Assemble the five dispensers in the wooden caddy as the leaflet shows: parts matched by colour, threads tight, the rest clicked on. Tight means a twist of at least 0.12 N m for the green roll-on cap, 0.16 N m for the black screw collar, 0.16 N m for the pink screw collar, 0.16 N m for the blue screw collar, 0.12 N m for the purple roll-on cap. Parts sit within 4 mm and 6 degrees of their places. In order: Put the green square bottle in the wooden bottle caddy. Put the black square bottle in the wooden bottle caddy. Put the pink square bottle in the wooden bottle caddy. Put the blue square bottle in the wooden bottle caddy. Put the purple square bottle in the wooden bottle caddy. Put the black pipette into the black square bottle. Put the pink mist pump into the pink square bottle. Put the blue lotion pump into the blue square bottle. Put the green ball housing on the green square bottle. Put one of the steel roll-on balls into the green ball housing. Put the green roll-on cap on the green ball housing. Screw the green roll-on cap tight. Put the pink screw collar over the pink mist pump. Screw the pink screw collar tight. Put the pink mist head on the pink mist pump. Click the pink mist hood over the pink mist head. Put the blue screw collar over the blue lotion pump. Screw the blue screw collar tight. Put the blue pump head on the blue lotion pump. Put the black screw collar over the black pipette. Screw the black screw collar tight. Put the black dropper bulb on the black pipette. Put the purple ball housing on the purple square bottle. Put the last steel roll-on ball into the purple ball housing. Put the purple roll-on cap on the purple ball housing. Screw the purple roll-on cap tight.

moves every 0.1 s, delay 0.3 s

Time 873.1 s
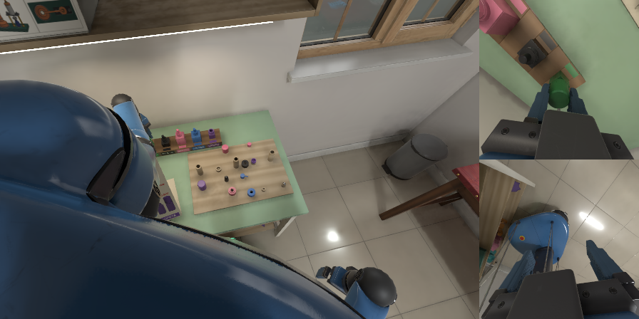C560 R578694246500600500582500443094e529643183 L390701396500600500432500427035e429625328 E530559

L499499500500500500500
hold
L500500500
hold
hold
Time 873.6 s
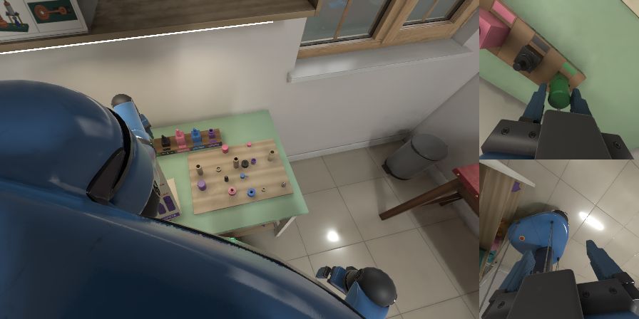C560 R578694246500600500582500443094e529643183 L390700395500600500425500434044e429625327 E530559

hold
L500500500500478500500
L500500500500457500500
L500499500500450500500
L500499500500449500500
L500500500500449500500
L500500500499449500500
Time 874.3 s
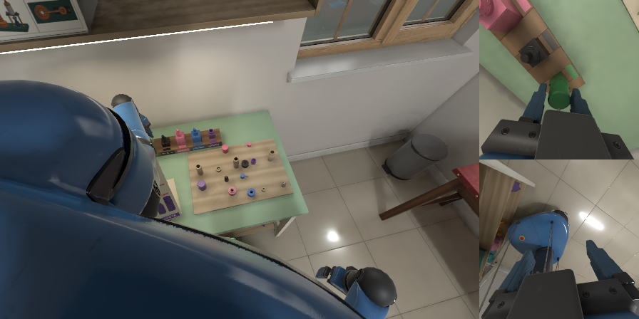C560 R578694246500600500582500443094e529643183 L390701395500600500451500413044e429625327 E530559

L500500500499449500500
L500499500500449501500
L500499500500449501500
L500500500500449500500
L500500499500450500500
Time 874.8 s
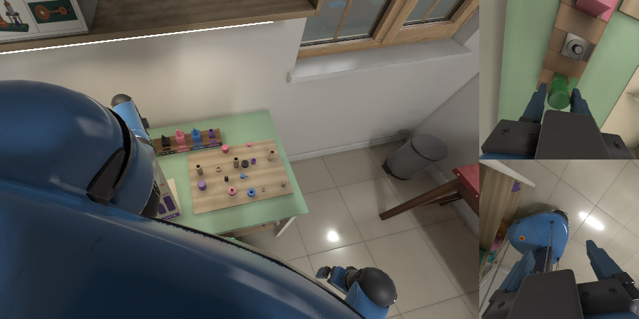C560 R578694246500600500582500443094e529643183 L390701396500600500545500410044e429625328 E530559

L500499499499450500500
L500500500499449500500
L500500500500449500500
L500499500500450500500
L500499500500449500500
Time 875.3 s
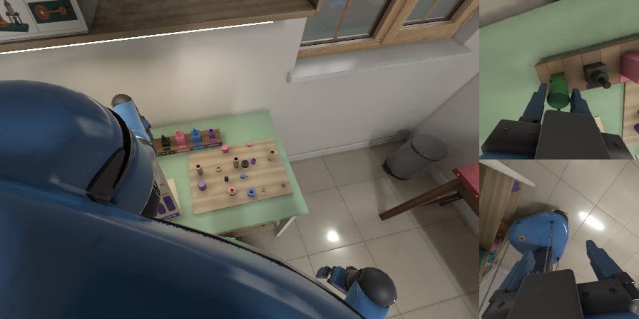C560 R578694246500600500582500442094e529643183 L390700395500600500599500486044e429625328 E530559

L500499500500449501500
L500500500499449500500
L500500500500449500500
L500500500500450501500
L501500499500450500500
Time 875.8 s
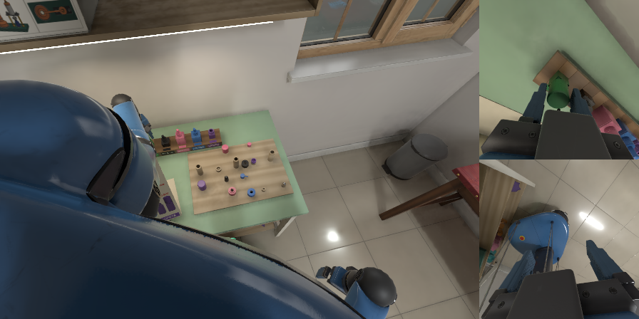C560 R578694246500600500582500442094e529643183 L390700395500600500566500575044e429625328 E530559

L500499500500449500500
L500500500500449500500
L500500500500449500500
L500500500500449500500
L500500500499449500500
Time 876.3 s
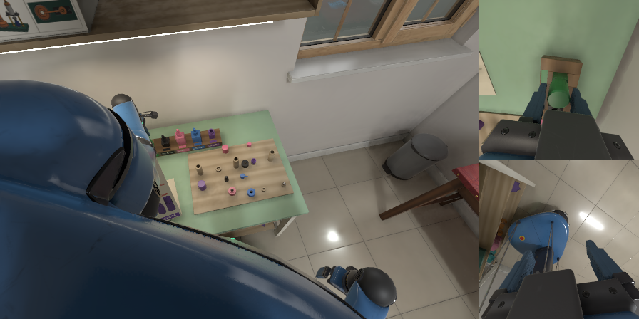C560 R578694246500600500582500443094e529643183 L390701395500600500475500597044e429625328 E530559

L500499500499449500500
L500499500500450501500
L500500500500450501500
L500500500500453500486
L500500500500471500500
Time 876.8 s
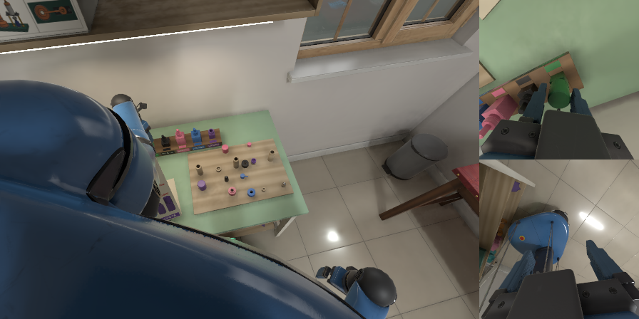C560 R578694246500600500582500443094e529643183 L390700395501600500406501534044e429625328 E530559

L500500500500490500500
L500499500500498500500
L500499500
hold
hold
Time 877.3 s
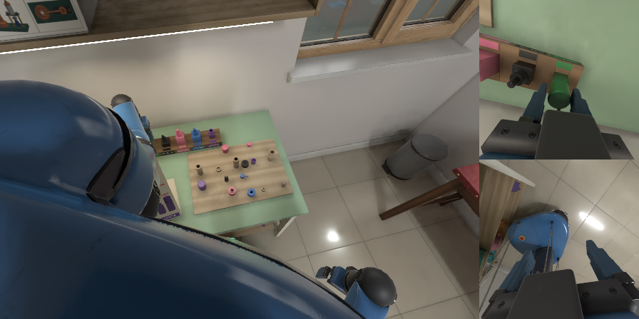C560 R578694246500600500582500443094e529643183 L390701395500600500405500470040e429625327 E530559

L500499500500500500492
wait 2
L500500500500522500500
L500500500500544500500
L500499500500550500500
L500499500501551500500
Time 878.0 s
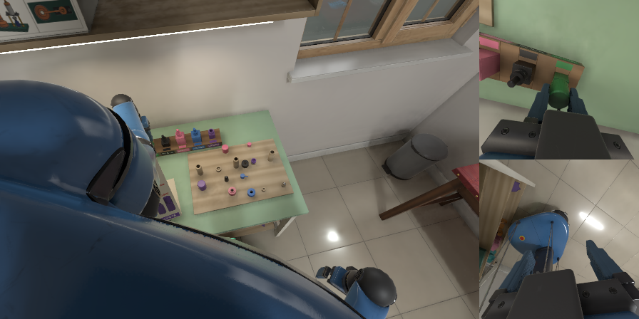C560 R578694246500600500582500443094e529643183 L390701395500600500405500469035e429625327 E530559

L500499500501551500500
L500500500500551500500
L500500500500551499500
L500499500501550499500
L500499500501551499500
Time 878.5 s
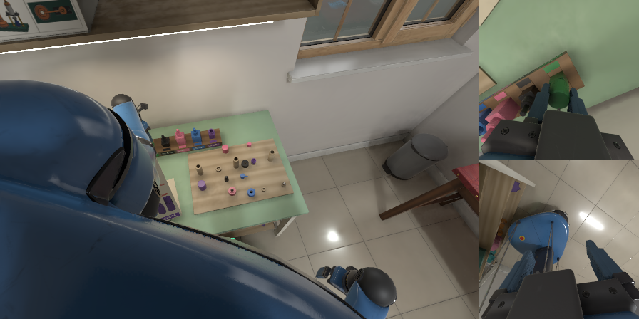C560 R578694246500600500582500442094e529643183 L390701395500600500418500557035e429625327 E530559

L501500501500551500500
L501500501500551500500
L501499500501551499500
L500499500501551499500
L500500500500551499500
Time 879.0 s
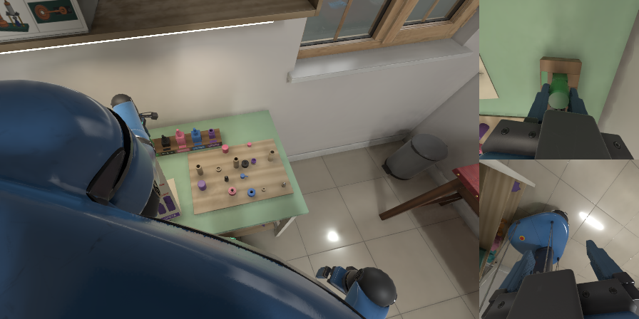C560 R578694246500600500582500442094e529643183 L390701395500600499501501600035e429624328 E530559

L500500500500551499500
L501500500500551499500
L501500500501551500500
L501500500501551500500
L501499500500551499500
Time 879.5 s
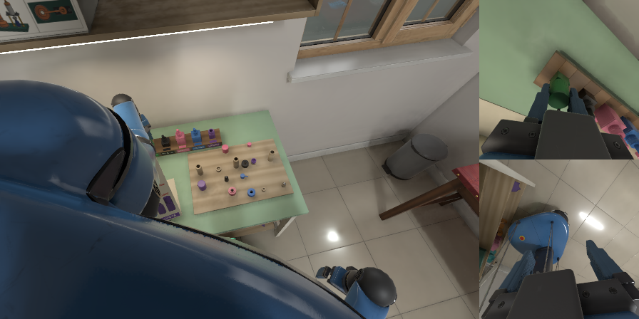C560 R578694246500600500582500443094e529643183 L390701395500600499583500555035e429624328 E530559

L501499500500551499500
L501500500500551499500
L501500500500550499500
L501499500500550499500
L500499499500551499500
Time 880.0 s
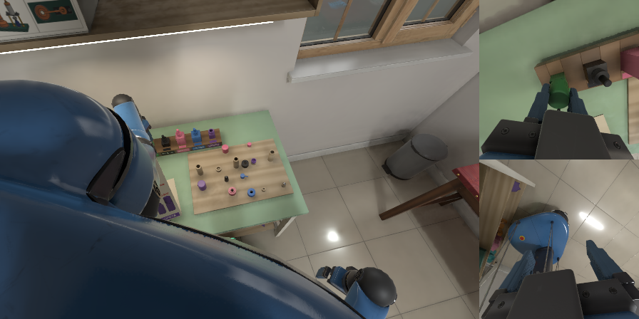C560 R578694246500600500582500443094e529643183 L390701395499600500592501461035e429625328 E530559

L500499499500551499500
L500500500501551499500
L501500500501551500500
L501499500500551500500
L501499500500550500500
